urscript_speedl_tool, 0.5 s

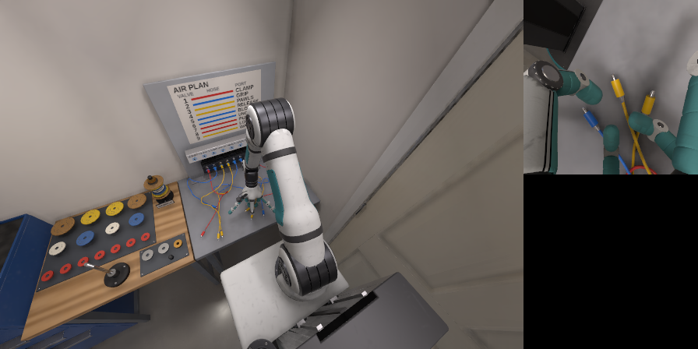R -46 823 450, 1 92 -40, -3 40 92, 38, tips 0 -27 133, 113 -37 129, 16 22 132, -15 22 133, -112 -37 129. Base. Camera 880, 0 77 64, 100 0 0

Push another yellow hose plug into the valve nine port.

speedl(in_tool([-0.002, 0.029, 0.033, -0.01, 0.11, 0.22]), a=5)
rq_move(193)
set_thumb([0.000, 0.000, 0.000])
set_index([0.000, 0.000, 0.000])
set_middle([0.000, 0.000, 0.000])
set_ring([0.000, 0.000, 0.000])
set_little([0.000, 0.000, 0.000])
set_base([0.000, 0.000, 0.000])
